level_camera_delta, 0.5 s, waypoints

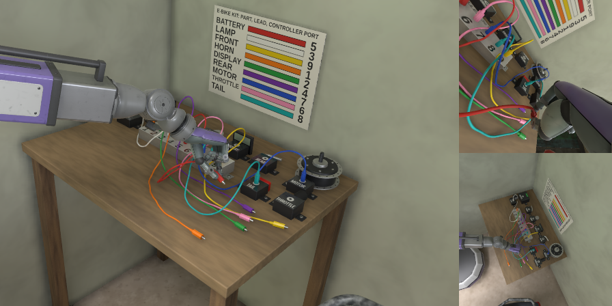R 16 555 910, 31 92 -25, 78 -10 62, 0, tips 8 42 120, 17 61 122, 7 32 70, -8 29 64, -17 31 56. Base. Camera 663, 4 48 88, 100 -9 0

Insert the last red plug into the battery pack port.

R469462577555517537500t510527486i505470487m500500500r499500500l501500501 B500499500
